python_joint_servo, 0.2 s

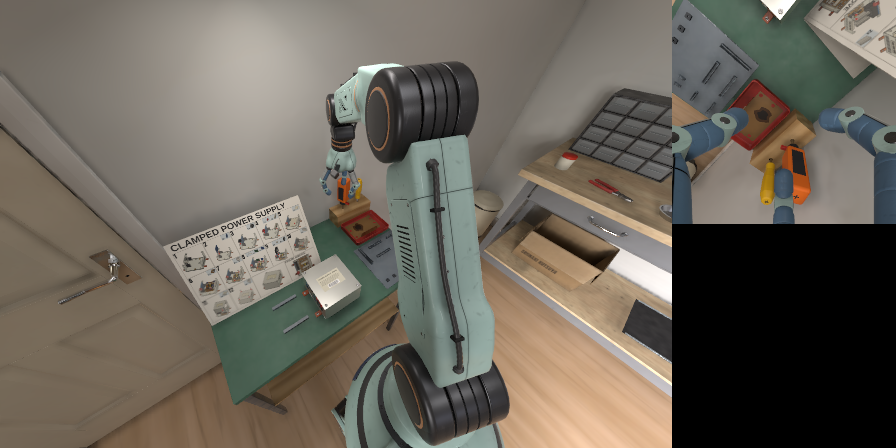R joints 20 28 82 2 67 -33, 518 -188 302, -1 1 -100, 98 22 -1, 66, tips 0 -42 147, 35 20 146, -36 20 146. Torso joints 317. Base. Camera 35 165 769, 56 -39 -73, -57 -82 0
arm.servo_j([0.354, 0.491, 1.433, 0.031, 1.161, -0.584])
arm.gripper.move(0.066)
arm.move_thumb(0.000, -0.042, 0.147)
arm.move_index(0.035, 0.020, 0.146)
arm.move_middle(-0.036, 0.020, 0.146)
torso.move(0.317)
base.move(0.000, 0.000, 0.000)

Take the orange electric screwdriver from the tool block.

arm.servo_j([0.394, 0.673, 1.172, 0.031, 1.232, -0.647])
arm.gripper.move(0.067)
arm.move_thumb(0.000, -0.041, 0.147)
arm.move_index(0.036, 0.021, 0.147)
arm.move_middle(-0.036, 0.021, 0.146)
